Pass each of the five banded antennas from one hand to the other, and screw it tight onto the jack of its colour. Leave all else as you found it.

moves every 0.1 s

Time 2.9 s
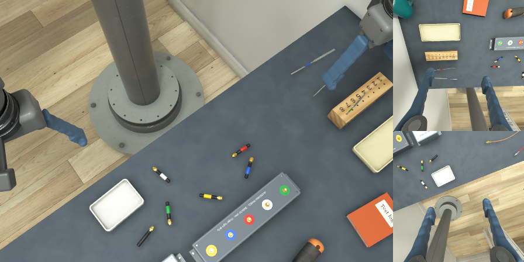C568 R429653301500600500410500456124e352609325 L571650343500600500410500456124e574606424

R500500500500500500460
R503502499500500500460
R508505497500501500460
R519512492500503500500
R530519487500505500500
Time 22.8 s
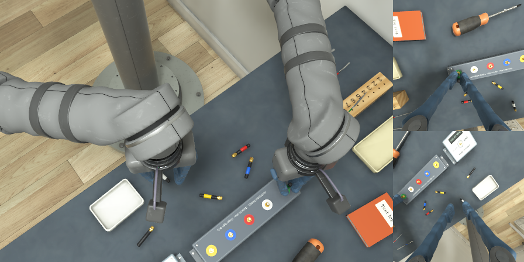C568 R482667295500600500401500485022e406623322 L542688296502600491402501483006e528619384

L500500500502574493500
L500500499502574493500e501497500
L500500499502574493500
L500500499502574493500
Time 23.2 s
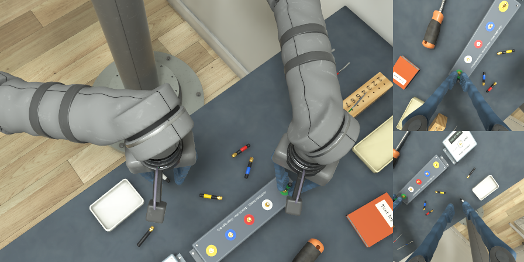C568 R482667295500600500401500485022e406623322 L542689296502600492413506549006e528618384

L499500499502575493500
L499500499502575494500
L499500499501575494500
L499500500501574494500
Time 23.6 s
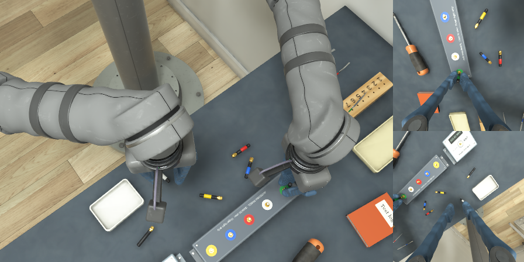C568 R482667295500600500401500485022e406623322 L542689296502600492475508596006e527617383

L499500500501574493500
L499500500502574493500
L499500500502575493500
L499500500502575493500
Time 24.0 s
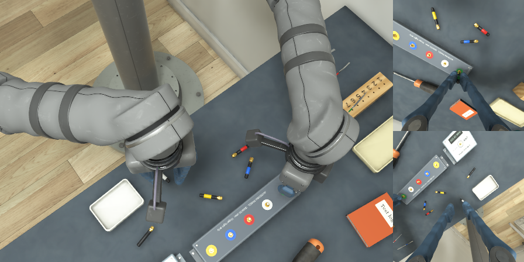C568 R482667295500600500401500485022e406623322 L542689296503600492560505580006e528618384

L499500500502575494500
L500500500502573494500e502497500
L500500500502567494500
L500499500501559495510
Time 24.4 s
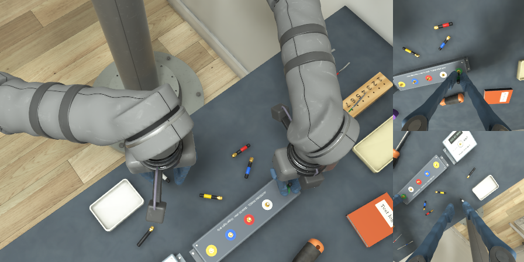C568 R482667295500600500401500485022e406623322 L542689296502600491597500524006e528618384

L500499500501541496508
hold
hold
hold
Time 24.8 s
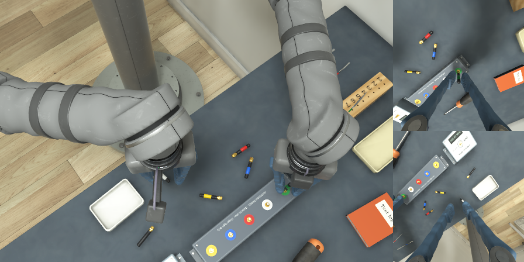C568 R482667295500600500401500485022e406623322 L542688296503600491598496481014e528618384

hold
hold
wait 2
L500501500500485502500
L500501500499468503500
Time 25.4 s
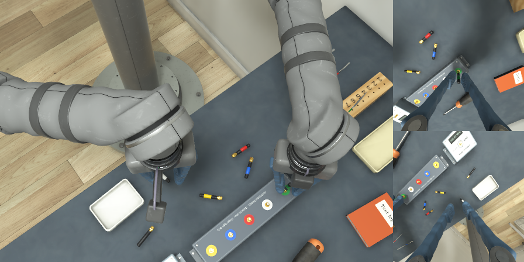C568 R482667295500600500401500485022e406623322 L542688296503600491598496482014e528618384

L500500500499450505500
L500500500498438505500
L500500500498431506500
L500500500498427506500
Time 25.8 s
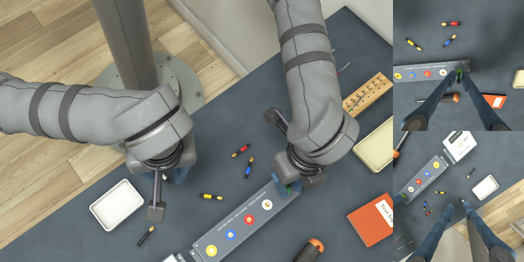C568 R482667295500600500401500485022e406623322 L542688296503600491588502548014e528618384

L500500500498426507500
L500500500498426507500
L500500500498426507500e500497500
L500500500499426506500
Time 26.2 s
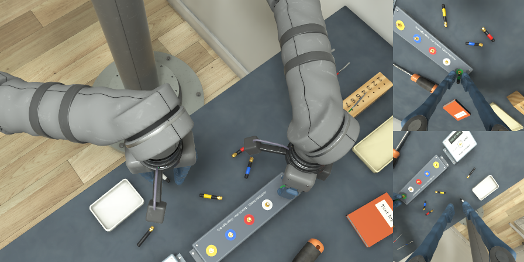C568 R482667295500600500401500485022e406623322 L542689296502600491528508596014e528618384

L500500500499425506500
L500500500498425507500
L500500500498426507500
L501500501498426507500
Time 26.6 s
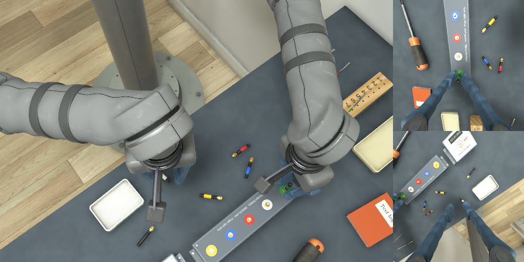C568 R482667295500600500401500485022e406623322 L542689296502600491451509587014e528618384

L500500500498426507500
L499500500498426506500
L500500500498426506500
L500500500499426507500e501497500
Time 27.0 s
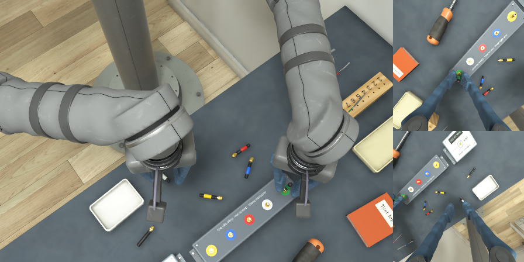C568 R482667295500600500401500485022e406623322 L542688296503600491403505526014e528619384

L500500500498425507500
L500500501498425507500
L500500500498425507500
L500500500498426507500
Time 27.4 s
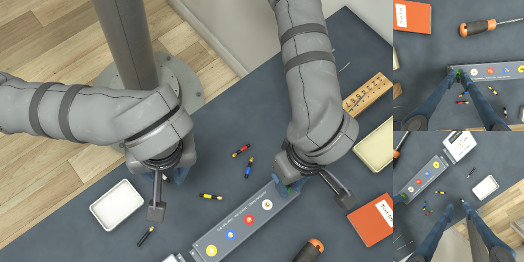C568 R482667295500600500401500485022e406623322 L542689296503600491409499458014e528618384

L500500500498426507500
L500499500498426507500
L500500500498426507500
L500500500498426507500
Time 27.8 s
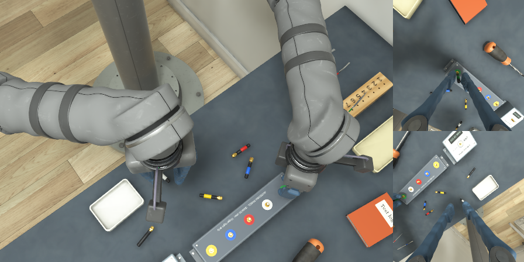C568 R482667295500600500401500485022e406623322 L542688296502600491467492406014e528618384

L500500500498426507500
L500500500499427506500e500497499
L500500500499432506500
L500500500499441505486
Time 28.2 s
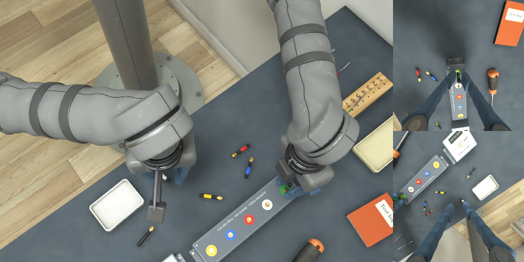C568 R482667295500600500401500485022e406623322 L542688296502600492550492414014e528618384

L500500500499459504500
L500500500499477502500
hold
L500500500500499500500
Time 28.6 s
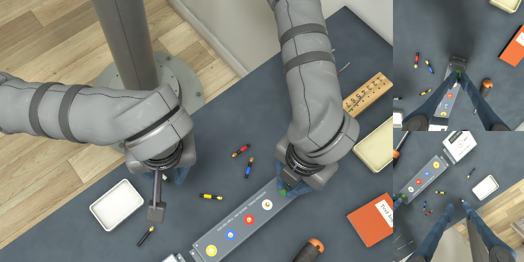C568 R482667295500600500401500485022e406623322 L542688296502600491572492431006e528618384

L500500500500515499500
L500500500501531497500
L500500500501550496500
L500500500502562494500
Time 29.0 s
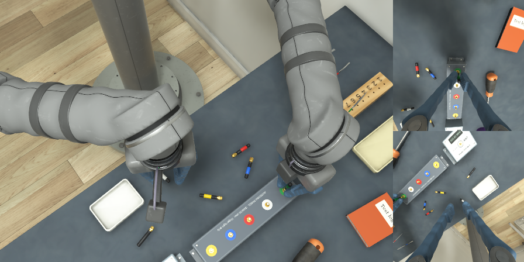C568 R482667295500600500401500485022e406623322 L542688296502600491545491411006e528618384

L500500500502569493500
L500500500502572493500
L500500500502574493500
L501500500502574494500
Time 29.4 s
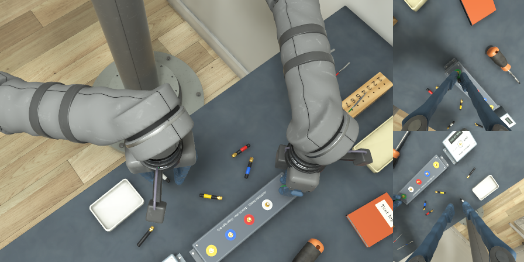C568 R482667295500600500401500485022e406623322 L542688296503600492470493405006e527618384

L500500500502574494500
L500500500502574494500
L500500499502574493500e503498501
L500500499501575493500
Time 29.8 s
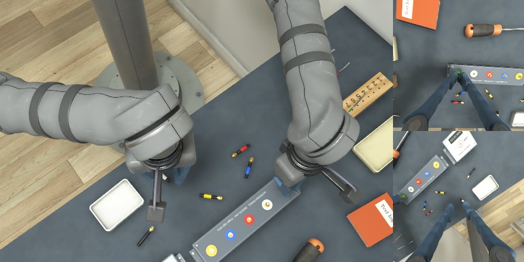C568 R482667295500600500401500485022e406623322 L542689296503600492411498454006e527618384

L500500499501575493500
L500500499502575494500
L500500499502574493500
L500500499502574493500
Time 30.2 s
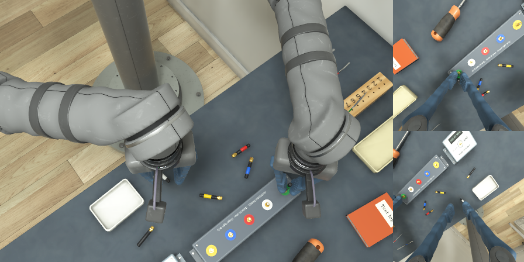C568 R482667295500600500401500485022e406623322 L542688296502600492405505532006e528618384

L500500499502574493500
L499500499502574493500
L499500499502574493500
L499500499501574493500
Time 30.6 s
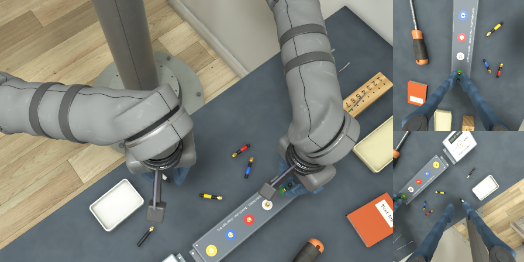C568 R482667295500600500401500485022e406623322 L542688296503600492456508589006e527618383

L499500499501575494500
L499500500501575494500
L499500500502575493500
L499500500502574493500e502498500
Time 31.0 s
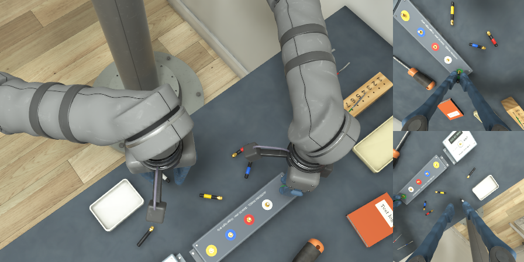C568 R482667295500600500401500485022e406623322 L542689296502600491534507594006e528619384

L499500500502574493500
L499500500502574494500
L499500500502575494500
L499500500502573494500
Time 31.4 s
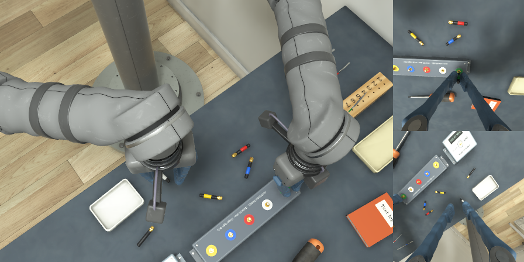C568 R482667295500600500401500485022e406623322 L542689296502600491586502551006e528618384

L499500500502568494500
L499500500501559495510
L500500500501541496508
hold
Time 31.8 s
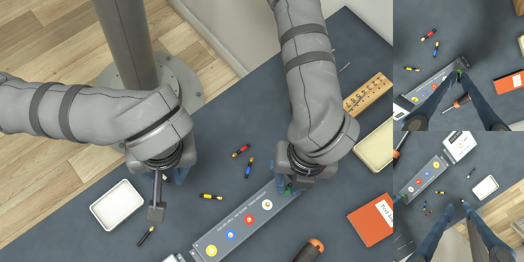C568 R482667295500600500401500485022e406623322 L542688296502600491599496484016e528618384

hold
hold
L500500500500501500500
hold
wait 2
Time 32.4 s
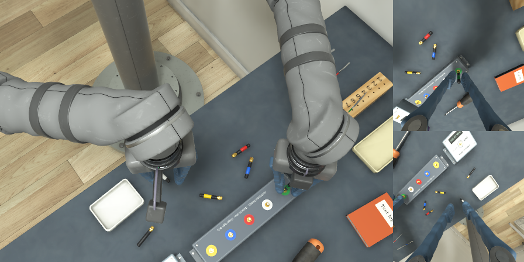C568 R482667295500600500401500485022e406623322 L542689296503600491598496479014e528618384

hold
hold
L500500500500484501500
L500500500499468503500
L500499500499449505500
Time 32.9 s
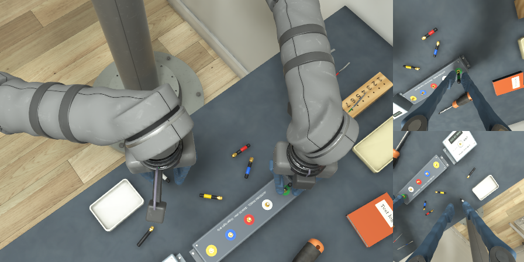C568 R482667295500600500401500485022e406623322 L542688296503600491600497497014e527618384

L500500500498438506500
L500500500498431506500e502498501
L500500500498428506500
L501500500498426506500
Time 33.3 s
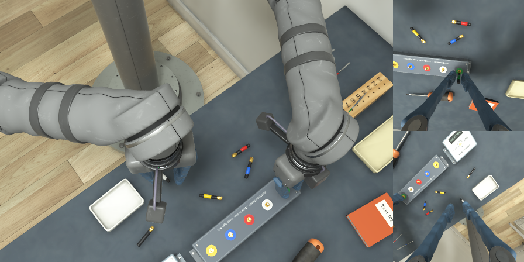C568 R482667295500600500401500485022e406623322 L542688296503600491577504564014e528618384

L500500501498426507500
L500500500498426507500
L500500500498426507500
L500500500499425507500
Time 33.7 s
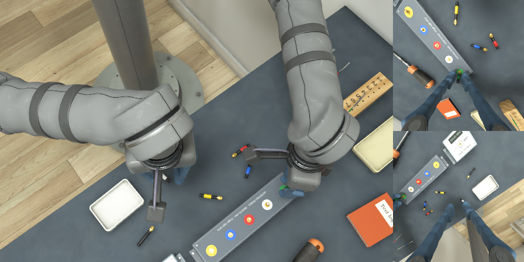C568 R482667295500600500401500485022e406623322 L542688296502600491518508598014e528618384

L499500500499425507500
L500500500499426507500
L500500500498426506500
L500500501498426506500e504500501
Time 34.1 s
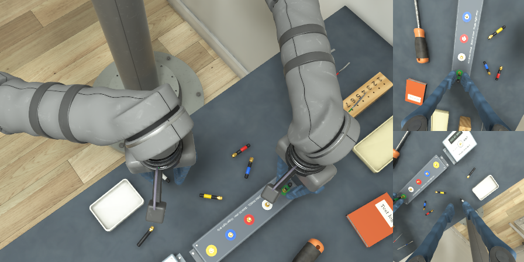C568 R482667295500600500401500485022e406623322 L542688296502600491435508575014e527618383

L500500501498426506500
L500500500498426507500
L500500500498425507500
L500500500498425507500
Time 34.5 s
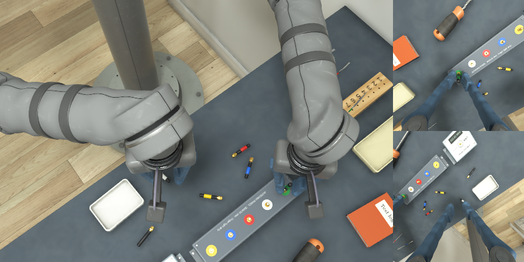C568 R482667295500600500401500485022e406623322 L542688296503600491400503506014e528618384

L500500500498425507500
L500500500498426507500
L500500500498426507500
L500500500498426507500
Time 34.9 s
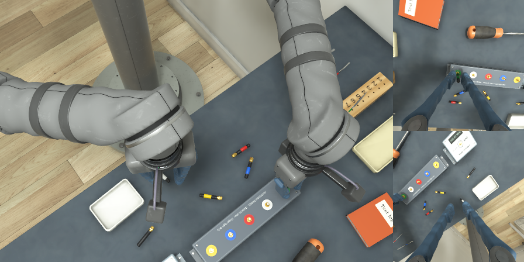C568 R482667295500600500401500485022e406623322 L542688296502600491426496433014e528618384

L500500501498426507500
L500500500498426507500e501497500
L500500500499426507500
L500500500499426506500
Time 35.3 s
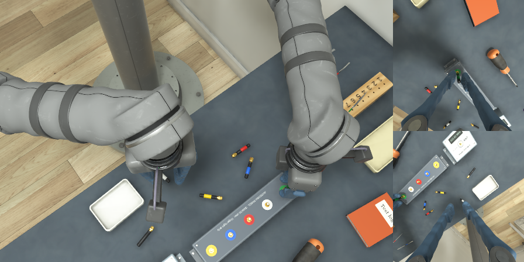C568 R482667295500600500401500485022e406623322 L542688296502600491496492400014e528618384

L500500500498427506500
L500500500498432506500
L501500500498441505486
L500500500499459504500
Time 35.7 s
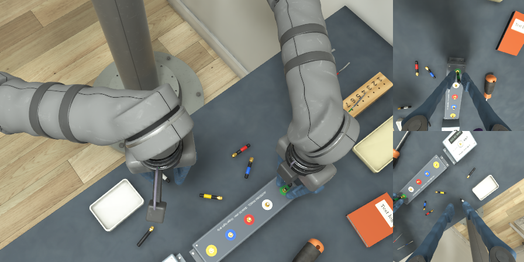C568 R482667295500600500401500485022e406623322 L542688296503600491562492422014e528618384

hold
hold
L500500500500499500500
L500500500500514499500
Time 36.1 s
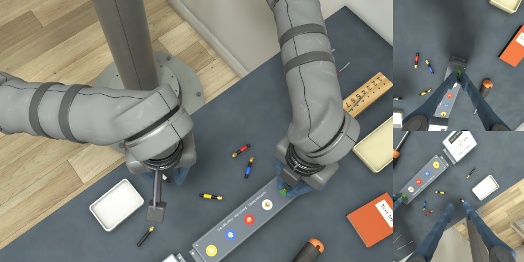C568 R482667295500600500401500485022e406623322 L542688296502600492571492430006e527618384

L500500500501531497500
L500500500501549496500
L500500500501562494500
L500500500501569493500
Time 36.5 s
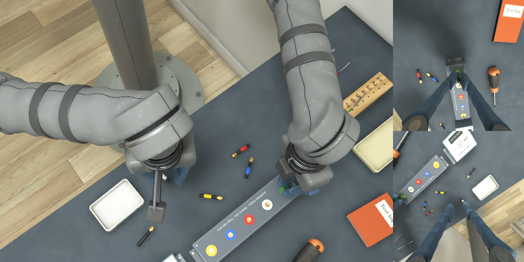C568 R482667295500600500401500485022e406623322 L542688296502600491528491404006e528618384

L500500500502573493500
L500500500502574493500
L500500500502574493500e499495498
L500500500502574493500
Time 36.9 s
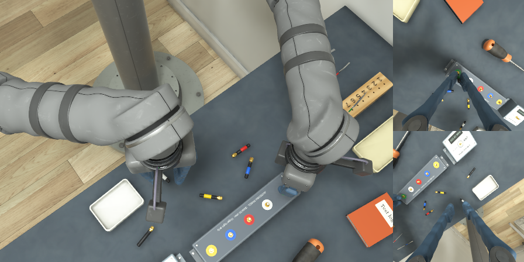C568 R482667295500600500401500485022e406623322 L542688296503600491452494413006e528619384

L500500500502574493500
L500500500502574494500
L500500500502574494500
L500500499502575493500
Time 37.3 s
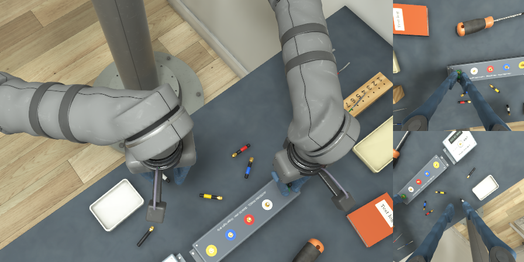C568 R482667295500600500401500485022e406623322 L542689296502600491407499463006e528618384

L500500499502575493500
L500500500502575493500
L500500500502574493500
L500500500502574493500
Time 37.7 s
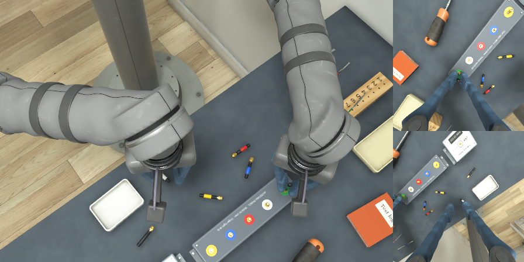C568 R482667295500600500401500485022e406623322 L542689296502600492413506550006e528618384

L500500499502574493500
L500500499502574493500
L500500499501574493500e503499501
L500500500501575493500
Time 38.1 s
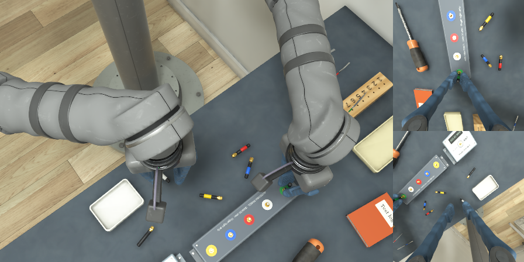C568 R482667295500600500401500485022e406623322 L542689296502600492475509596006e527618383

L500500500501575493500
L499500500502575494500
L499500500502574494500
L499500500502574493500
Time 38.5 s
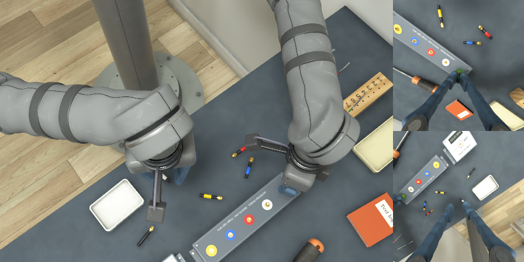C568 R482667295500600500401500485022e406623322 L542689296502600492551506586006e528618384

L499500500502574493500
L500499500502574493500
L500499500502573494500
L500499500502568494500
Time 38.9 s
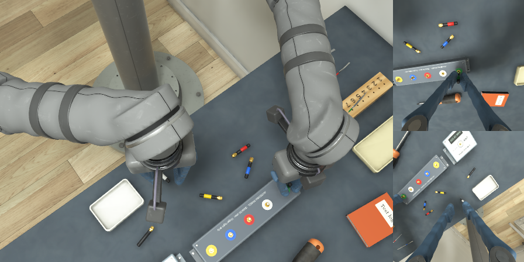C568 R482667295500600500401500485022e406623322 L542689296502600492597500524006e528618384

L500499500501559495510
L500500500501541496508
hold
hold
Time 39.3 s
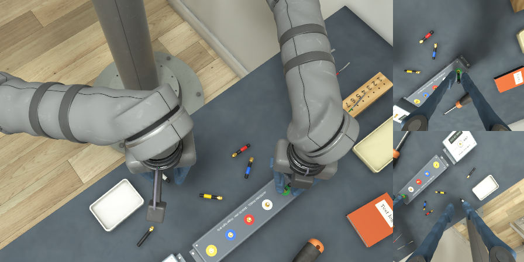C568 R482667295500600500401500485022e406623322 L542688296503600491598496481014e528619384

L500500500
L500500500500501500500
hold
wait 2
L500500500500485501500
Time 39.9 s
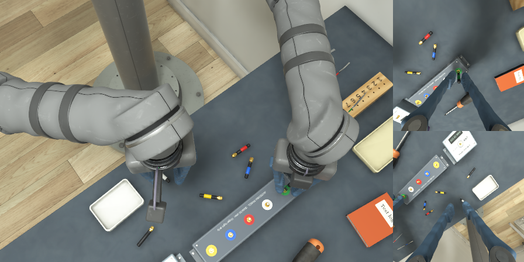C568 R482667295500600500401500485022e406623322 L542688296503600491598496479014e528618384

L500500500499468503500e501497500
L500500500499449505500e502497500
L501500500498437506500
L500500500498431506500
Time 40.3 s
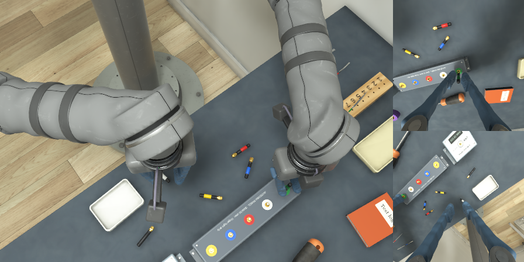C568 R482667295500600500401500485022e406623322 L542688296502600491595500530014e528618384

L499500500498428506500
L499500500498426507500
L500500500498426507500
L501500500498426507500
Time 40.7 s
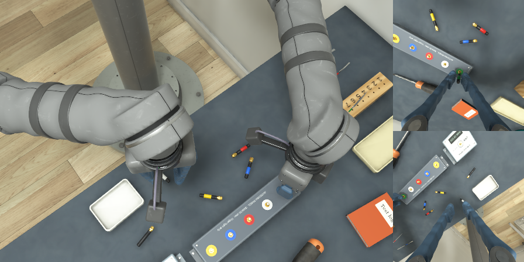C568 R482667295500600500401500485022e406623322 L542688296502600491546507589014e528618384

L500500500499426507500
L500500500499426507500
L500500500499425506500e500497499
L500500500498425506500
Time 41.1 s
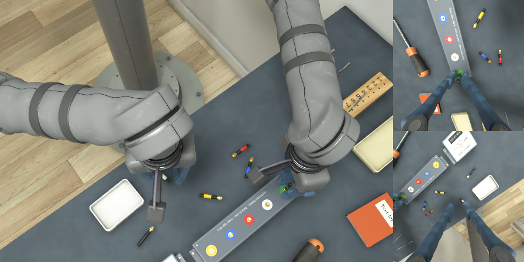C568 R482667295500600500401500485022e406623322 L542688296502600491469509595014e527618383

L500500500498425506500
L500500500498426507500
L499500501498426507500
L500500501498426507500
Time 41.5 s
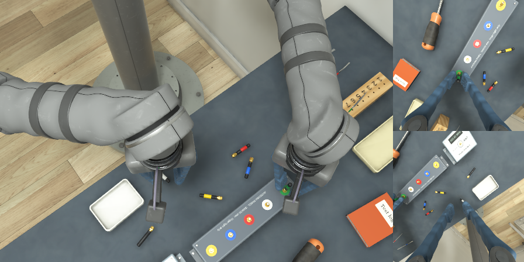C568 R482667295500600500401500485022e406623322 L542688296503600491410506544014e528618384

L500500501498426507500
L500500500498426507500
L500500500498426507500
L500500500499426507500
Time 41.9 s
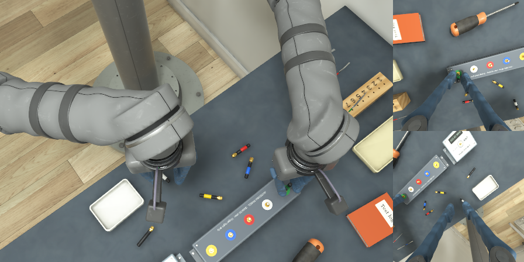C568 R482667295500600500401500485022e406623322 L542688296502600491406499467014e528619384

L500500500499426507500e499496499
L500500500498425507500
L500500500498425506500
L500500500498425506500
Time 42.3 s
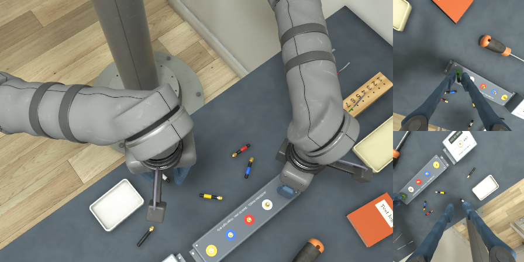C568 R482667295500600500401500485022e406623322 L542688296503600491458493410014e528618384

L500500500498426507500
L500500500498426507500
L501500500498427507500
L500500500498432506500
